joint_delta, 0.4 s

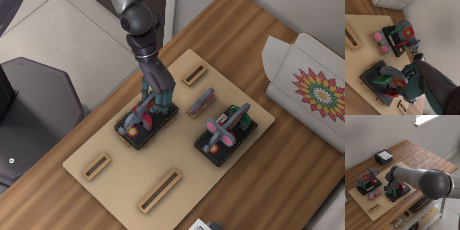R joints -46 61 -60 99 46 21 -20, 594 -55 118, -17 -39 -91, 97 -24 -8, 24, tips 15 27 124, 22 66 125, 4 66 125, -12 67 122, -28 69 110. Torso joints 714. Camera 783 -616 1318, -9 41 -91, 94 33 5

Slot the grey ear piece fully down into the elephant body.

R466506410424469621563501t500500500i499500500m500501500r500500500l500500500
